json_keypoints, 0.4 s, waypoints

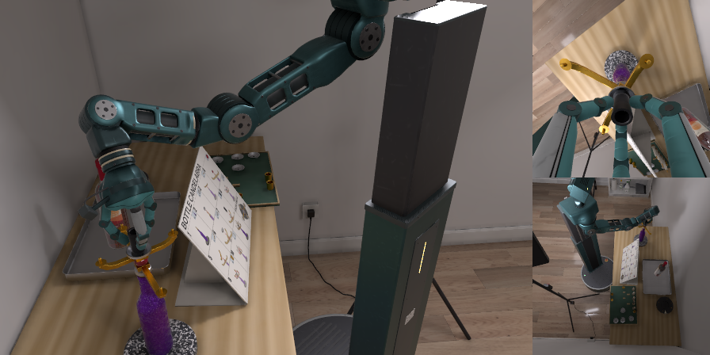R 164 564 350, 0 -1 -100, 98 -20 0, 27, tips 0 -22 152, 20 11 152, -19 11 152. Base. Camera -511 856 901, 61 -59 -52, -70 -71 -2
{"arm": {"points": [163.8, 564.8, 469.6, 140.5, 568.7, 349.5, 187.0, 559.2, 349.6], "thumb": [0.0, -21.8, 151.5], "index": [19.7, 11.3, 151.9], "middle": [-18.6, 10.8, 152.2]}, "base": [0.0, 0.0, 0.000]}

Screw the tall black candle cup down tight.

{"arm": {"points": [163.8, 565.4, 470.2, 142.4, 561.6, 350.2, 185.6, 567.6, 350.2], "thumb": [0.0, -18.8, 152.5], "index": [20.0, 11.4, 151.9], "middle": [-15.0, 8.9, 152.2]}, "base": [-0.1, 0.0, -0.001]}
